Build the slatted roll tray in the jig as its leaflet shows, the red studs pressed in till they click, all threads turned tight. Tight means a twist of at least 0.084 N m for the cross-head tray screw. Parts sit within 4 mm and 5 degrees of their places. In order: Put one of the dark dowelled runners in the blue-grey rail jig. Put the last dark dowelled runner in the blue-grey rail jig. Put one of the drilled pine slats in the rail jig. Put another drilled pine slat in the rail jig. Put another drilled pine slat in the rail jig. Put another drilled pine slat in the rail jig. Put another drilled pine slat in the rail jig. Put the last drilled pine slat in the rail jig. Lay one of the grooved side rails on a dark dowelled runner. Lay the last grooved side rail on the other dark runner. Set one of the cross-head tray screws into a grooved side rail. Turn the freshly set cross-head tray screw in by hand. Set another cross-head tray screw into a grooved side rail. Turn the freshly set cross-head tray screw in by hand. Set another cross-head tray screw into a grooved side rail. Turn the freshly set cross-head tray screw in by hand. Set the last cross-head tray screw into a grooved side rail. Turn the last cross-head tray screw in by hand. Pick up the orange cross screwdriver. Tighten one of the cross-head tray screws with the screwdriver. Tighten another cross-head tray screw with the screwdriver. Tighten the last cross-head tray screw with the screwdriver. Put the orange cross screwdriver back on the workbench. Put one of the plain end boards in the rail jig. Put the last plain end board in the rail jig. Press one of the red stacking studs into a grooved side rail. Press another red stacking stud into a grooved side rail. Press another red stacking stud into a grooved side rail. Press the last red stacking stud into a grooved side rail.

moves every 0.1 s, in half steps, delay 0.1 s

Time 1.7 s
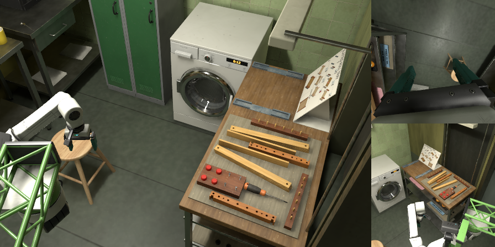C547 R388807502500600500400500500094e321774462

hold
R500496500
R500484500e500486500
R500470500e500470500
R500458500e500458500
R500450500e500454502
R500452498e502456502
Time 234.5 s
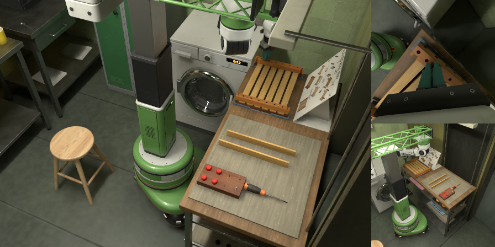C547 R622843708500600500591500541007e554755670

R501504497500604500500e500496500
R501504497500602500500
R501504497500602500500
R501504497500596500510
R499504498500562500508e501498502
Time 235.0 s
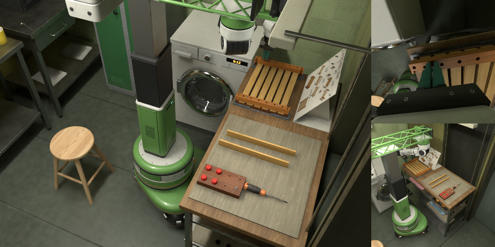C547 R622843708500600500587500451007e555754671

R499504498498526501500
hold
R501502497
hold
hold
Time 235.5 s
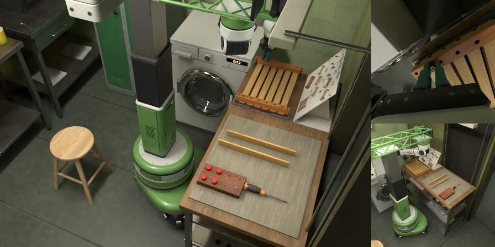C547 R622844707499600500570500429015e555754671

hold
R498498501500454500500
R500498500500408500500
R500500500500390500500e499502498
R500500500502390499500
R498498501500388500500
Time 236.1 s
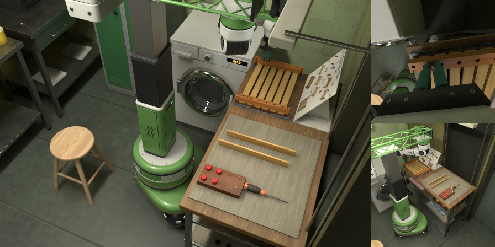C547 R622844708500600499596500474015e555755671

R499500498500388500500e497502499
R499500498500388500500
R500500500500388500500
R500498500500388500500e503502501
R502500499500388500500
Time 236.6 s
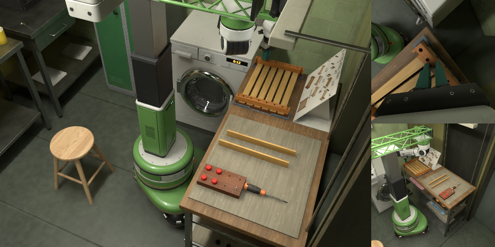C547 R622844708500600500573500568015e554756670

R500498500500390500500
R499500498500388500500e499504498
R500498500500388500500
R500498500500388500500
R500500500500388500500e502504499
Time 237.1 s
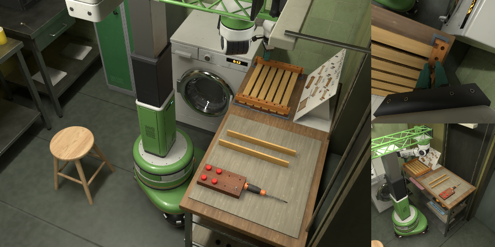C547 R622844708500600500480500598015e554757670

R500500500500390500500
R500500500500390500500
R499500498500388500500e499506498
R500500500500388500500
R500498500500388500500
